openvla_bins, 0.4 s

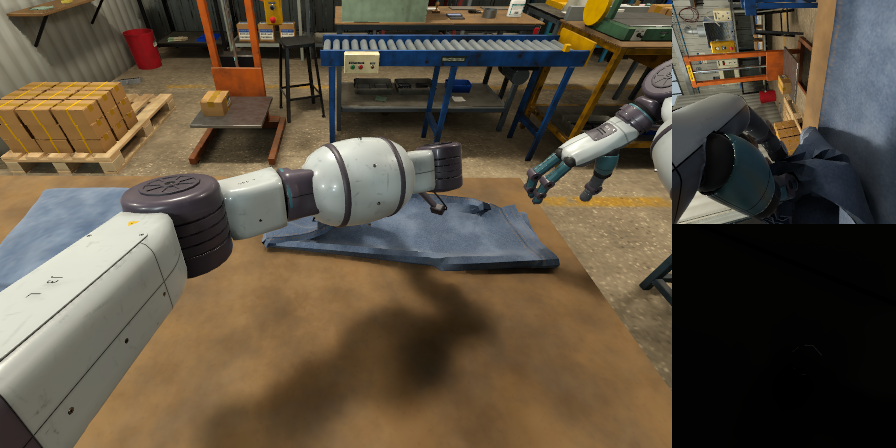R 502 -66 717, 0 74 68, -100 1 0, 90, tips 21 3 153, 30 113 155, 6 113 155. L 14 -83 775, -85 40 36, 1 68 -74, 0, tips 27 -58 150, 30 -85 153, 5 -73 156. Base. Head 0 43. Camera 591, 0 -73 -68

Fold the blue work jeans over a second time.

128 128 128 128 128 128 192 128 128 128 128 128 128 128 128 128 150 151 149 128 128 128 0 128 128 128 128 128 128 128 128 128 128 128 128 128 128
